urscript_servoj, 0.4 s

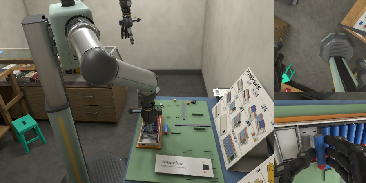R joints 53 96 -92 131 -44 -13 51, 293 -363 61, 13 22 -97, 42 87 26, 14, tips 0 -16 144, 23 15 146, 0 15 146, -23 15 146. L joints -28 133 30 129 -61 25 -113, 414 298 302, 0 0 -100, 0 -100 0, 126, tips 0 76 145, 23 -74 147, 0 -74 147, -23 -74 147. Torso joints 795. Base. Camera 0 -1123 735, 26 83 -50, 94 -34 -7
servoj([0.9284, 1.6727, -1.6042, 2.2907, -0.7643, -0.2313, 0.8848]) # right
rq_move(227) # right
set_thumb([0.000, -0.016, 0.144]) # right
set_index([0.023, 0.015, 0.146]) # right
set_middle([0.000, 0.015, 0.146]) # right
set_ring([-0.023, 0.015, 0.146]) # right
servoj([-0.4804, 2.3191, 0.5262, 2.2586, -1.0644, 0.4336, -1.9657]) # left
rq_move(0) # left
set_thumb([0.000, 0.076, 0.145]) # left
set_index([0.023, -0.074, 0.147]) # left
set_middle([0.000, -0.074, 0.147]) # left
set_ring([-0.023, -0.074, 0.147]) # left
set_torso([0.795])
set_base([0.000, 0.000, 0.0000])

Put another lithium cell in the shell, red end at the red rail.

servoj([0.9231, 1.6774, -1.6082, 2.2945, -0.7601, -0.2240, 0.9380]) # right
rq_move(255) # right
set_thumb([0.000, -0.007, 0.140]) # right
set_index([0.023, 0.009, 0.144]) # right
set_middle([0.000, 0.009, 0.144]) # right
set_ring([-0.023, 0.010, 0.144]) # right
set_base([0.000, 0.000, 0.0002])
